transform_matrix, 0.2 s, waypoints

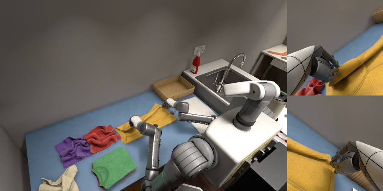R 661 -170 47, 36 0 -93, 93 0 36, 0, tips 21 61 128, 28 64 137, 5 46 130, -11 56 131. L 599 167 86, 36 0 -93, -93 0 -36, 0, tips 20 -55 129, 27 -63 136, 6 -58 134, -11 -55 131. Base. Camera -95 582 1081, 62 -43 -66, -53 -85 5
right matrix: -0.001 0.934 0.358 0.661 1.000 0.002 0.000 -0.170 -0.001 0.358 -0.934 0.047; gripper: 0.000; thumb: 0.021 0.061 0.128; index: 0.028 0.064 0.137; middle: 0.005 0.046 0.130; ring: -0.011 0.056 0.131
left matrix: 0.001 -0.933 0.359 0.599 -1.000 0.000 0.001 0.167 -0.001 -0.359 -0.933 0.086; gripper: 0.000; thumb: 0.020 -0.055 0.129; index: 0.027 -0.063 0.136; middle: 0.006 -0.058 0.134; ring: -0.011 -0.055 0.131
base: 0.000 0.000 0.000

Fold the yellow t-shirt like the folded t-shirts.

right matrix: -0.001 0.905 0.426 0.656 1.000 0.000 0.001 -0.169 0.001 0.426 -0.905 0.031; gripper: 0.001; thumb: 0.023 0.085 0.112; index: 0.020 0.035 0.123; middle: 0.005 0.047 0.130
left matrix: 0.001 -0.908 0.420 0.580 -1.000 -0.003 -0.003 0.167 0.004 -0.420 -0.908 0.036; thumb: 0.023 -0.081 0.112; index: 0.021 -0.037 0.124; middle: 0.006 -0.047 0.129
